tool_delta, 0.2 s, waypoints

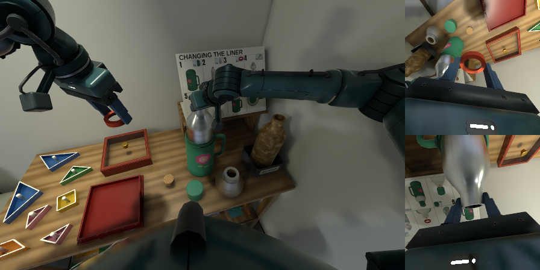R -8 308 454, -30 71 64, -90 0 -43, 47. L -209 228 297, 10 97 24, -92 0 39, 54. Base. Camera 678, 0 71 71, 100 0 0

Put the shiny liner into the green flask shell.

R536501534500501500483 L500500500500500500487 B500500500
